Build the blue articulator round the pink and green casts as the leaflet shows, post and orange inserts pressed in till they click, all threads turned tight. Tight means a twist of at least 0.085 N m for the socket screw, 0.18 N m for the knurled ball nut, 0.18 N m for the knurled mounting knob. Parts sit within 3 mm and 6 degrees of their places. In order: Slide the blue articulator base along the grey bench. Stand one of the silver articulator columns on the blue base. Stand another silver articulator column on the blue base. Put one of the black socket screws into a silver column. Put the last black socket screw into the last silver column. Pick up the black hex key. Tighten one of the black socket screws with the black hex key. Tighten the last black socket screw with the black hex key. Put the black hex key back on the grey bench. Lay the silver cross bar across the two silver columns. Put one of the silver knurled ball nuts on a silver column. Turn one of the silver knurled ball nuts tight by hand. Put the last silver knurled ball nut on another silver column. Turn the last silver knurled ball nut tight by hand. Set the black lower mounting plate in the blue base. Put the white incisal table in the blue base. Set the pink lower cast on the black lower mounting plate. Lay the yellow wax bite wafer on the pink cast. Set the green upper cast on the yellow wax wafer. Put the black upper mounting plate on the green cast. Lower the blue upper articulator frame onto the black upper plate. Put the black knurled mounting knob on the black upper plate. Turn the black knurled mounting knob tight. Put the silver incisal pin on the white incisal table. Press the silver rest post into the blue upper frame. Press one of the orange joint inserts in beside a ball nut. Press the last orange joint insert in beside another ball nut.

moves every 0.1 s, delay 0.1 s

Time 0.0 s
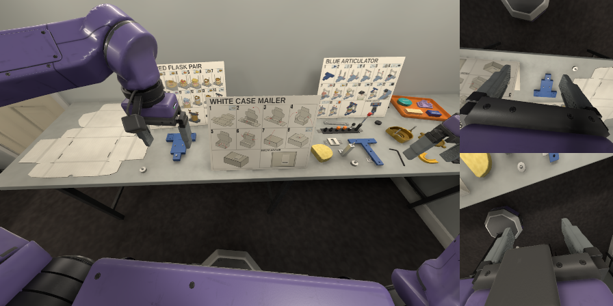C551 R643589319500600500600500493094e575513274 L460574318500600500400500506094e391526271 E504552

hold
R500498500 L500498500
R500492500e500492500 L500492500e500492500
R500483500e500483500 L500483500e500483500
R500473500e500475499 L500473500e500475500
R500468499e500472498 L500468499e501472499
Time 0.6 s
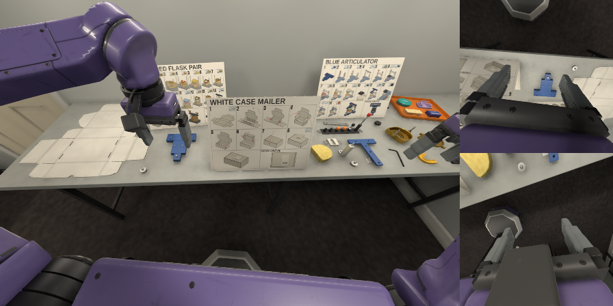C551 R643589319500600500600500493094e575512274 L460574318500600500400500506094e391524270 E504552

R500469499e500473499 L500470499e501472499
R500471500e500473499 L500471499e500473499
R500473500e500474500 L500473500e500473500
R500474501e500474500 L500473501e500474500
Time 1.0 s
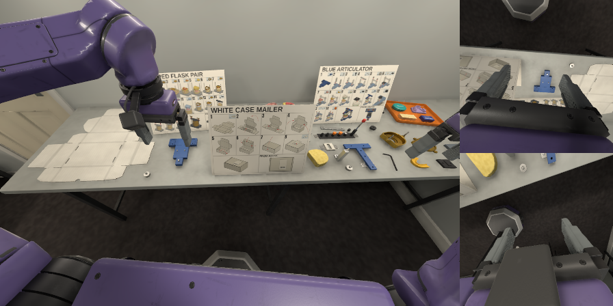C551 R643587319500600500600500493094e575513273 L460572318500600500400500506094e391525270 E504552

R500475500e500474500 L500475501e500474500
R500475500e500474501 L500476500e500475500
R500479500e500475502 L500479499e499476501
R500485500e500480502 L500486499e498481501
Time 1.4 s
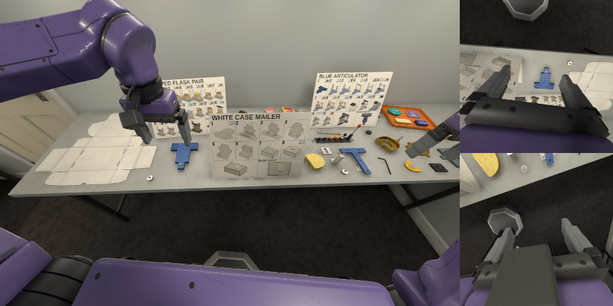C551 R643587319500600500600500493094e575512273 L460573318500600500400500506094e391524270 E504552

hold
hold
hold
hold
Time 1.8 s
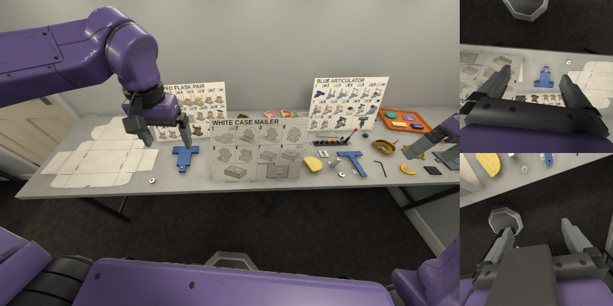C551 R643589319500600500600500493094e576513274 L460575318500600500400500506094e391526271 E504552

hold
L500499500
L500499501
L499500504502500500500
R500500500 L499501509504499499500
L499503515507499499500
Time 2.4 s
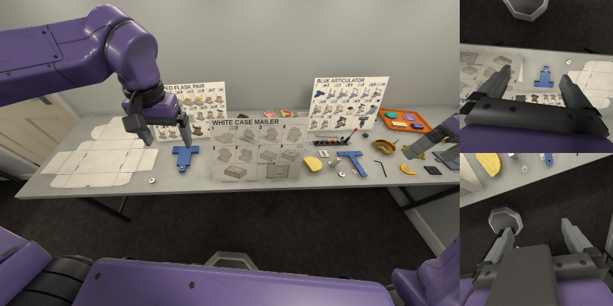C551 R643589319500600500600500493094e575513274 L460574319500600501400500506094e391526271 E504552

L499503523511499498500
L499503530514499498500
L499502537518498497500
L499501542521498496500
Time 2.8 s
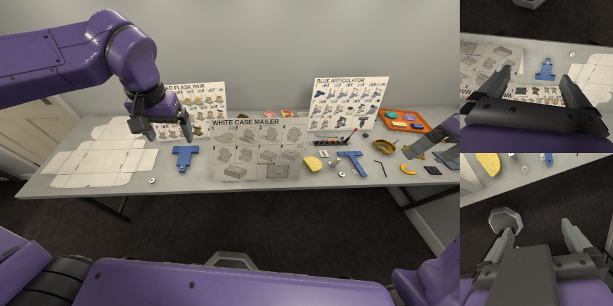C551 R643589319500600500600500493094e576513274 L460575327502599513400501505094e390527271 E504552

L500499548524499495500e494507499
L501495552526500494500e494507499
L503491554528501493500e493508499
L506486555530502491500e491510500
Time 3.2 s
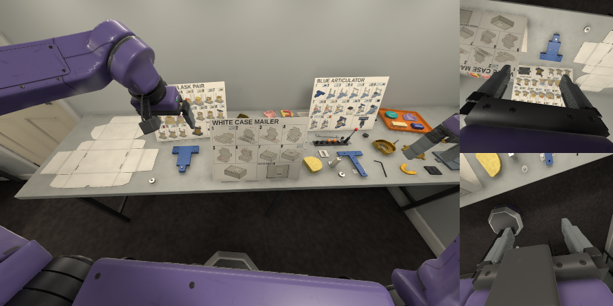C551 R643589319500600500600500493094e576513274 L460575343507592539400505505094e388529271 E504552

L509481554532504489500e490512500
L512476551534507488500e489513499
L516471545534510487500e489514498
L520468537534513486500e489515498
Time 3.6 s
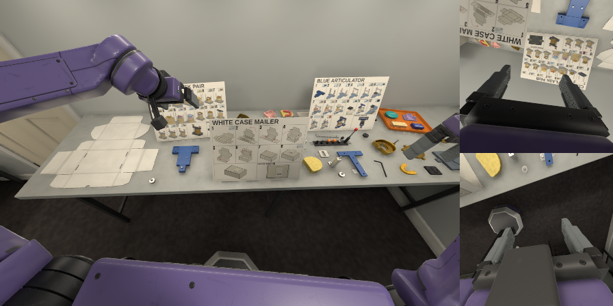C551 R643589319500600500600500493094e575513274 L462569361519570568402514513094e385533272 E504552

L525465527532517485500e489515498
L529464516531520484500e488516498
L530460504529523483500e488517497
L529454492527525480500e487518494
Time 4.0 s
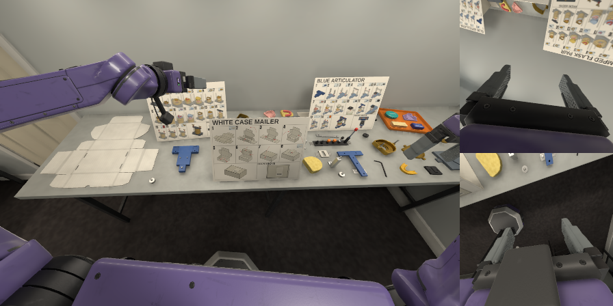C551 R643589319500600500600500493094e575513274 L471558370543537582410521538094e382538271 E504552

L526451480524528479500e486519492
L523455468519531481500e486519491
L519466457514534486500e487519491
L515481449509536492500e487520490
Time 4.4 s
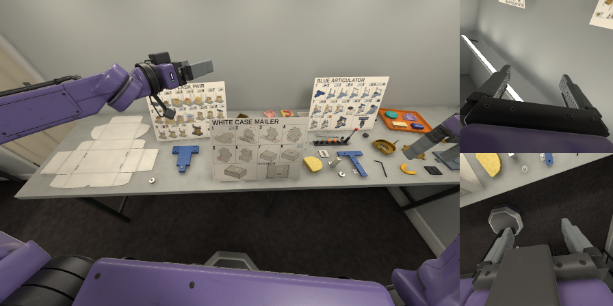C551 R643589319500600500600500493094e576513274 L479542364572504569432525569094e378544268 E504552

L510499444505537499500e488519490
L503517442500536506500e489520491
L495533443497534513500e490519491
L486548447493530521500e490519490
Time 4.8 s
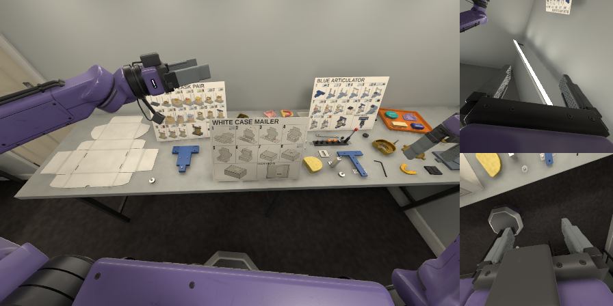C551 R643589319500600500600500493094e575513274 L483540348592498539462522590094e375548266 E504552

L477559453491525527500e492518491
L468567461489520532500e493517492
L458572469488515536500e493516491
L449574477487509539500e495514493
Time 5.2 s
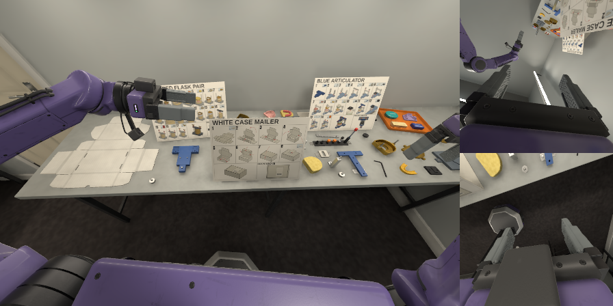C551 R643589319500600500600500493094e576513274 L475561330595530506486524596094e371557261 E504552

L441572484488504540500e495513492
L435567490489499541500e495514492
L431561495490495540500e496511492
L428554498492491540500e497511493
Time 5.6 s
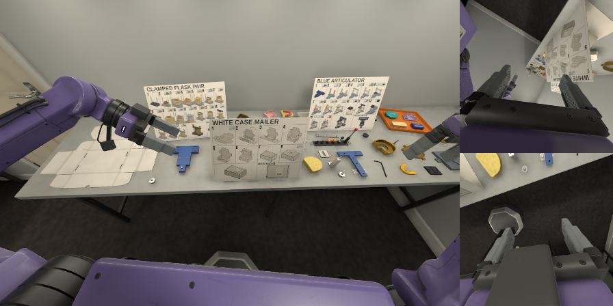C551 R643589319500600500600500493094e576513274 L456585324573568496478530593094e369562258 E504552

L428545501494489538500e497510493
L430537503495488535500
L434529504497488532500
L438523504498488529500
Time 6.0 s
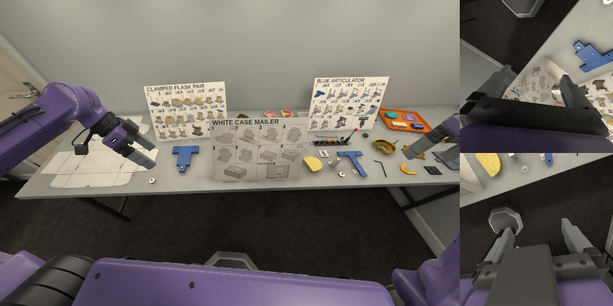C551 R643589319500600500600500493094e576513274 L432600325540592496455523587094e368566256 E504552

L445517504499488526500
L452512503500489523500
L460508503501491519500
L468505502501493515500
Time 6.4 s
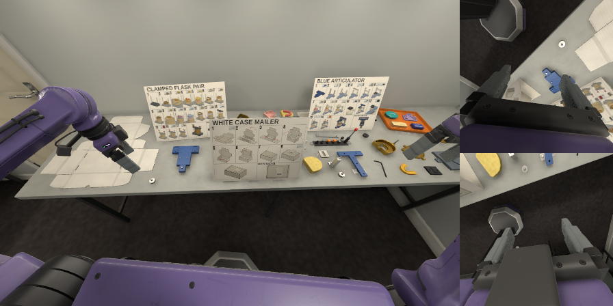C551 R643589319500600500600500493094e576513274 L414606326513599499440509579094e368568254 E504552

L477503501501494511500
L486501501
hold
hold
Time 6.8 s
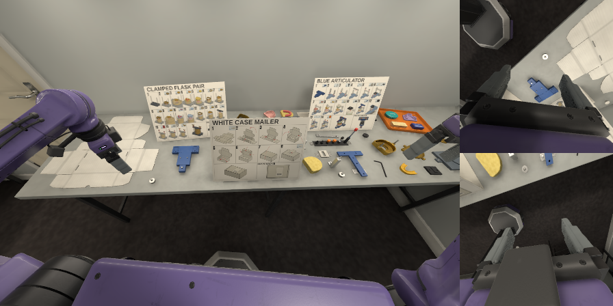C551 R643589319500600500600500493094e576513274 L406607326501600500434500575094e367569254 E504552

L500500500500500501500
hold
hold
hold
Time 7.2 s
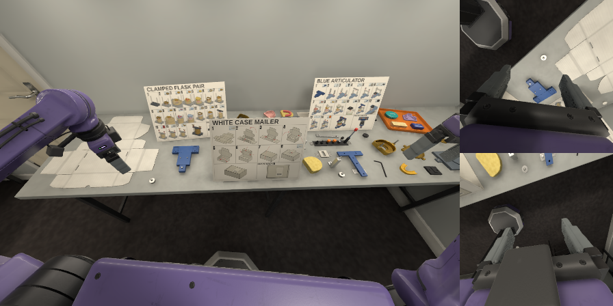C551 R643589319500600500600500493094e575513274 L406607326500600500434500575094e367569254 E504552

R497504497499500501500
R492512491495499504500e506501499
R484524483490498509500e512502497
R475536473484496513500e521503495
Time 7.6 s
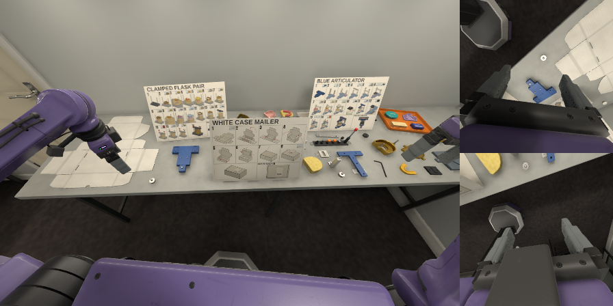C551 R641592316496600495600504494094e577513274 L406607326500600500434500575094e368569254 E504552

R465544464479493517500e527504494
R456547456475489520500e532506491
R449545450471484522500e538509489
R446539447469477521500e543512486
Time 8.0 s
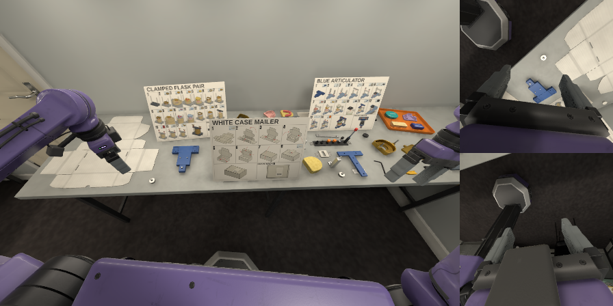C551 R627607303478592467597524501094e587515271 L406607326500600500434500575094e367569254 E504552

R449530448469470518500e546515484
R456520455473463514500e548519481
R468511466479457508500e549523478
R480505483488452502500e549527475
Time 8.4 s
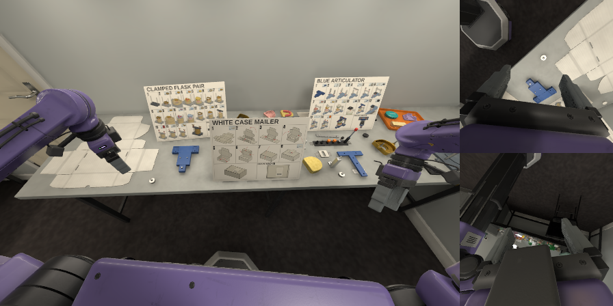C551 R612616287483571431585545526094e602520265 L406607326500600500434500575094e367569254 E504552

R488502504500452497500e549533474
R486504524512462498500e548540475
R481504536522475501500e546547475
R478502541527486504500e542551475
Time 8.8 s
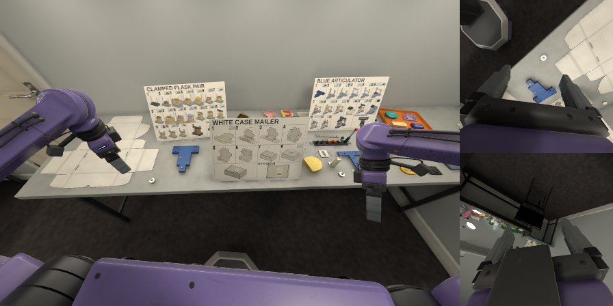C551 R607617291517576437564540566094e619533257 L406607326500600500434500575094e368569254 E504552

R481496541530494505500e537553473
R488489540531499505500e531553472
R495483536531504505500e525552471
R501481530528509506500e519549473
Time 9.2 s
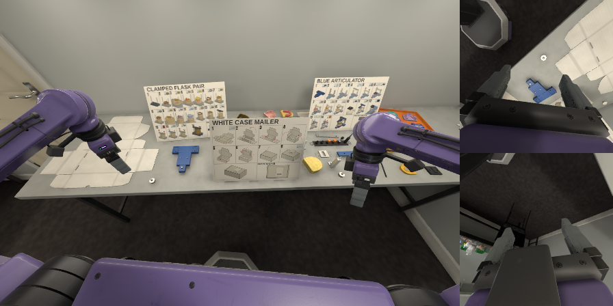C551 R602614305515594468559517579094e630550248 L406607326500600500434500575094e367569254 E504552

R504482522524512507500e514544474
R507485516520514508500e510539476
R508488511516513507500e507533479
R509490508512511506500
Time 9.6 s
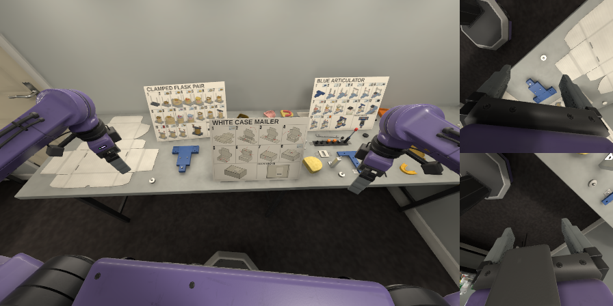C551 R604609312504600492570502572094e634564239 L406607326500600500434500575094e367569254 E504552

R507493505508509504500
R505496503505506503500
R502498501
hold
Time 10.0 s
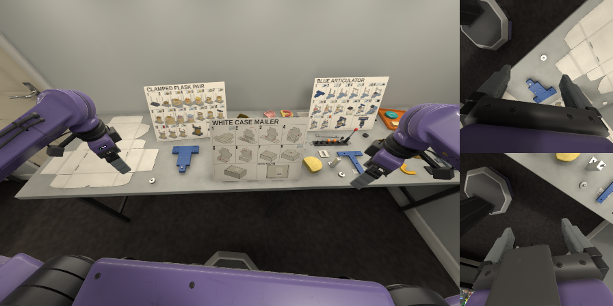C551 R606607313500600500575500566094e635569236 L406607326500600500434500575094e367569254 E504552

hold
L500500501
L504504506500498500500
L510510514500496500484
L518518525500491500500
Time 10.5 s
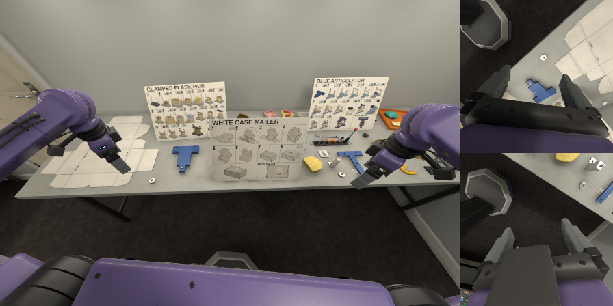C551 R606607313500600500575500566094e635569236 L407608327500600500433500574088e368567255 E504552

L524525534500487500500
L528529540500483500500e520466543
L530531542501480500500
L530531541501479500500
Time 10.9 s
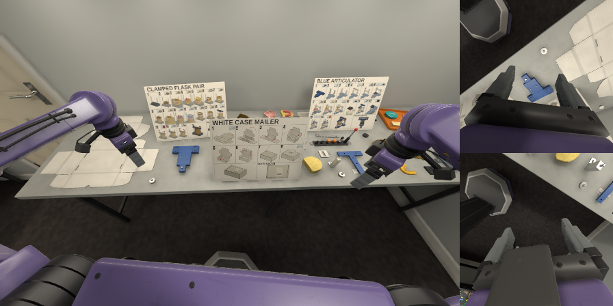C551 R606607313500600500575500566094e634569236 L414616338499600499423500564078e374555269 E504552

L528529539501478499500
L527528537501478499500
L526528536501478499500
L527529536501478500500
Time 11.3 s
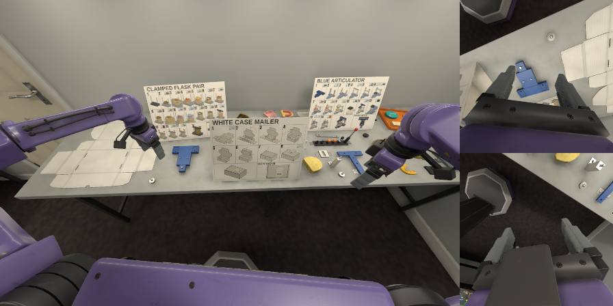C551 R606607313500600500575500566094e635569236 L424625351500600499409500542078e384550284 E504552

L527530536501478500500e534505538
L527533538501478500500
L527536538501478500500
L525539535501480500500
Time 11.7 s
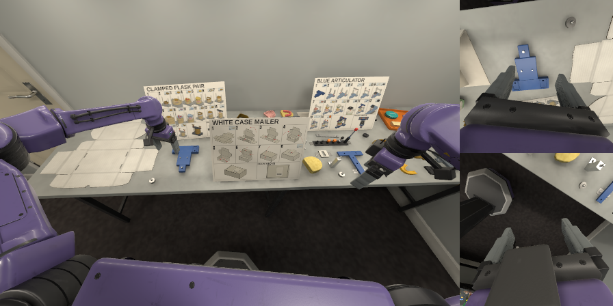C551 R606607313500600500575500566094e634569236 L432636364499600499402500518078e397552297 E504552

L522541530502483500500
L515537520502487500500
L508530511501491499500
L502518504
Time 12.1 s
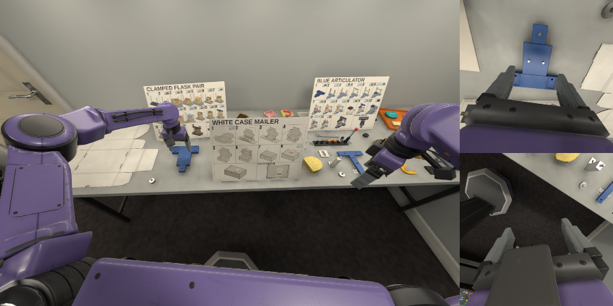C551 R606607313500600500575500566094e634569236 L439649373499600499400499499078e407558305 E504552

L500508501
L500502500501500500500
hold
hold
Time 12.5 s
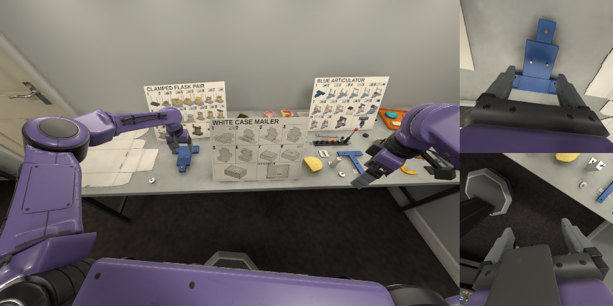C551 R606606313500600500575500566094e635569236 L440652374500600499400500496078e408559306 E504552

L498508503
L496517505e503514504
L496529506e506520505
L497534504e506523505
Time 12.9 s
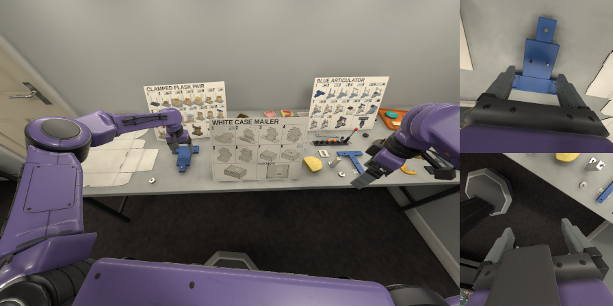C551 R606607313500600500575500566094e634569236 L439654375500600500400500496078e408561307 E504552

L498531502
L499524501
L500513500
L500506500501499500500
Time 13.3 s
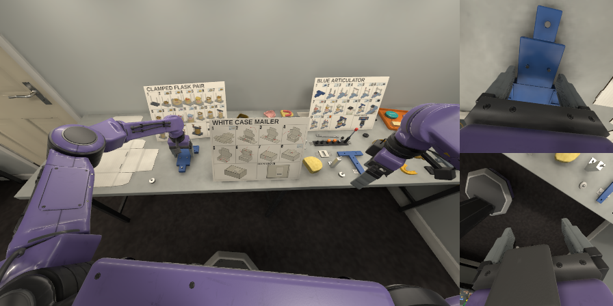C551 R606607313500600500575500566094e634569236 L438665376500600499400500496078e411569308 E504552

hold
L500500500
L500500500500500500500
L500500500500500500460
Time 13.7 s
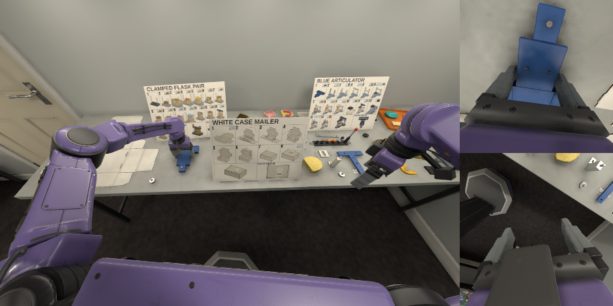C551 R606607313500600500575500566094e634569236 L438666376500600500400500496078e411569308 E504552

L500500500500500500460
L500500500500500500460
L500500500500500500490
L500500500500500500490
L500500500500500500490
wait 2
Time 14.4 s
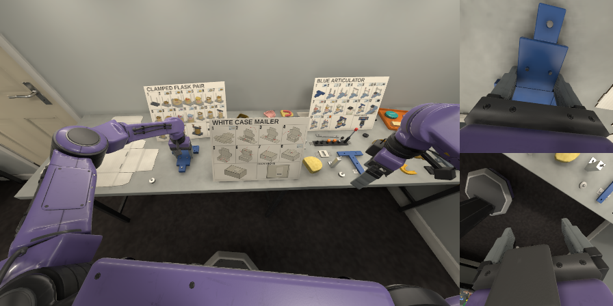C551 R606607313500600500575500566094e634569236 L438666376500600500400500496068e411569308 E504552

L499494499
L497489497
L492487491
L488489485
L487494485
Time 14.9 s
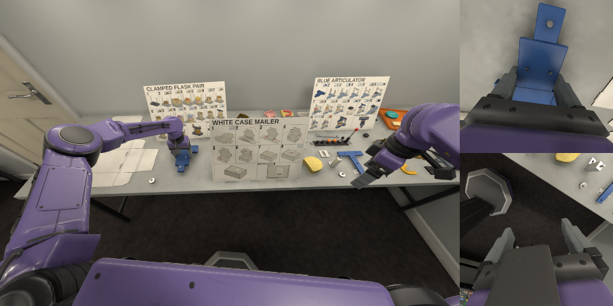C551 R606607313500600500575501566094e635569235 L437664374500600500400500496068e410567307 E504552

L491500489
L495502495
L498502498
hold
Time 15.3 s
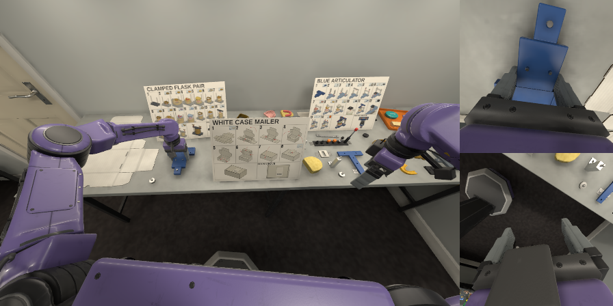C551 R606607313500600500575500566094e635569236 L434664370500600500400500496068e405565305 E504552

hold
hold
hold
hold
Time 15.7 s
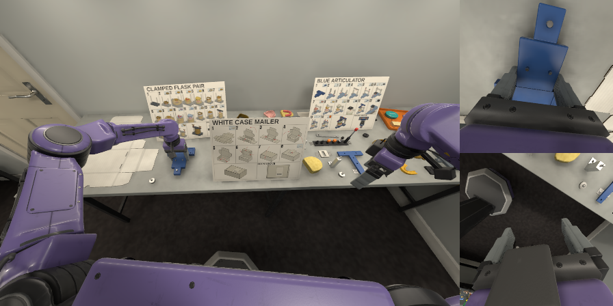C551 R606607313500600500575500566094e635569236 L434664371500600500400500496068e405565305 E504552

L500499500
L500501500
L500503500
L500505499
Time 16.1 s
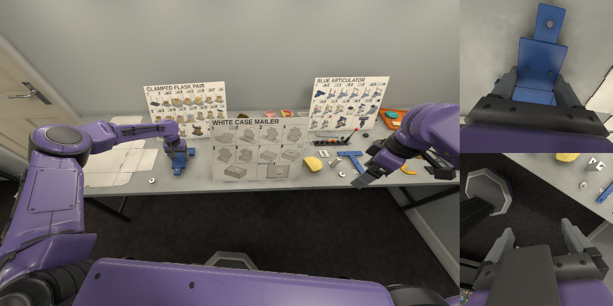C551 R606607313500600500575500566094e635569236 L434665371500600500400500496068e406565305 E504552

L500505500
hold
L500498500
hold
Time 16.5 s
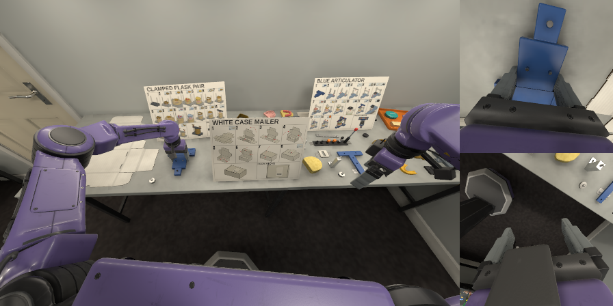C551 R606607313500600500575500566094e634569236 L434666371500600500400500496068e406566306 E504552

hold
hold
hold
hold
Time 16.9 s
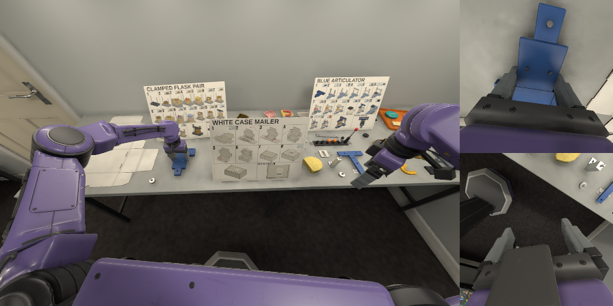C551 R606607313500600500575500566094e635569236 L434666371500600500400500496068e406566306 E504552

L500499500500500500510
hold
hold
hold
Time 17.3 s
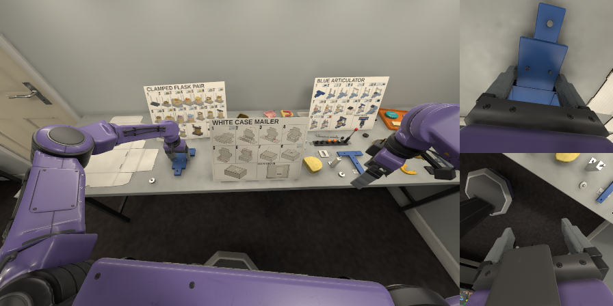C551 R606607313500600500575500566094e634569236 L434666371500600500400500496078e406566306 E504552

L500501499
hold
hold
hold
L500491500
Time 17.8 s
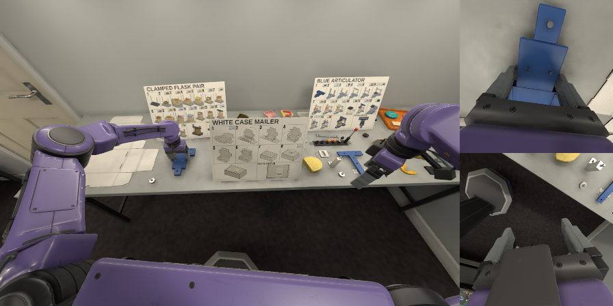C551 R606607313500600500575500566094e635569236 L434666371500600500400500496078e406566306 E504552

L500482500
L500472500500501500500
L500467498500502500500
L498457495500505500500
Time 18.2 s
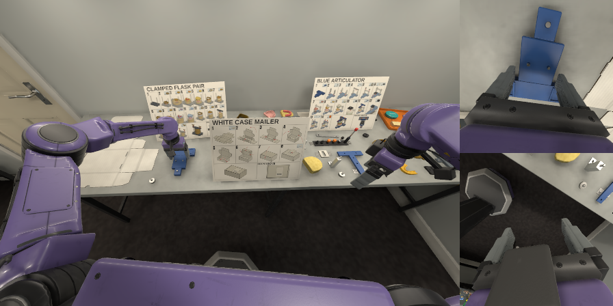C551 R606607313500600500575500566094e634569236 L434658371500600500400500497078e404561304 E504552

L495449491500507500500e482475484
L490443484500511500500e474474476
L485443477499513500500e470476471
L482444472499515500500e468477466
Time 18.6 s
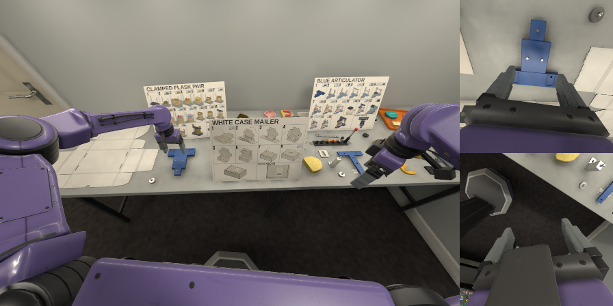C551 R606607313500600500575501566094e634569236 L432643367500600501400500505078e399554299 E504552

L480445468499516500500e468481463
L479446466499517500500e468485460
L478448465499518501500e469491459
L478448464499518501500e471496459
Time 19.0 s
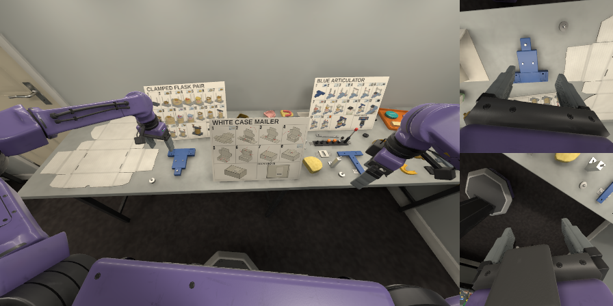C551 R606607313500600500575501566094e634569236 L424622355500600501403500526078e385546283 E504552

L478449464499518501500
L477449463499517500500
L477450463499517500500
L477450463498516500500
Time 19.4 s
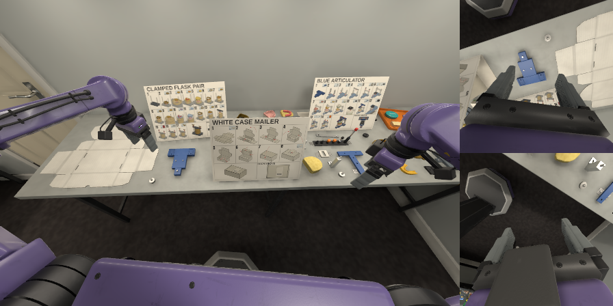C551 R606607313500600500575501566094e634569236 L417605343500600502411500545078e376548269 E504552

L477451463498516501500e483517470
L478452464498514501500e485523476
L479456467499512501500e487526481
L482464473499508501500e492519488
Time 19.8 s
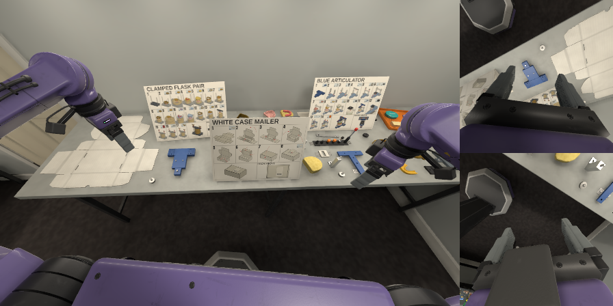C551 R606606313500600500575501566094e634569236 L410589331500600501420500559078e371555259 E504552

L486474481499505501500
L492486489
hold
hold
